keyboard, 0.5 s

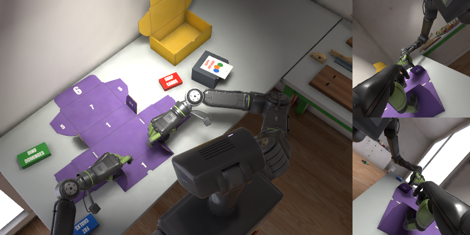R -72 1170 597, -42 83 -37, -62 -56 -55, 26, tips 15 19 106, 16 78 108, 6 43 75, -10 40 66, -22 39 59. L -177 1171 506, 43 83 36, -63 56 -54, 26, tips 15 -19 106, 16 -77 108, 6 -43 74, -10 -40 66, -21 -39 60. Base. Camera 1234, 0 85 52, 100 0 0

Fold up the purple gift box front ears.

R> a16 f10 s14 k1 j1 z3 thumb 0 -4 1 L> d16 f10 w14 i1 l2 z4 thumb 1 3 1
